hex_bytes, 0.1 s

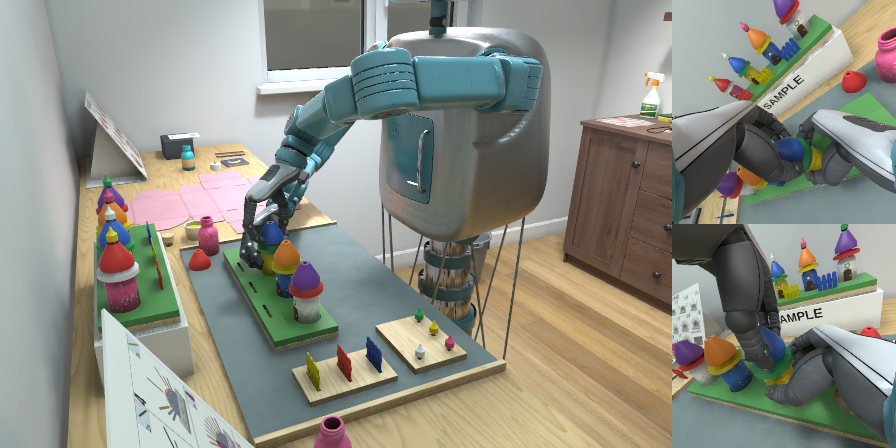R -134 458 956, 34 50 -79, -92 0 -40, 37, tips 16 21 124, 21 73 125, 4 73 125. L -136 404 957, 8 99 -8, 76 -1 65, 39, tips 16 -19 124, 21 -72 125, 4 -74 125. Base. Camera 520, 0 37 93, 100 1 0

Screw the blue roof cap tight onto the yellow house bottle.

800800800800800800C4780080080080080080080080080080281880284A7F9AA0BEA800816800800800800800800800800800800
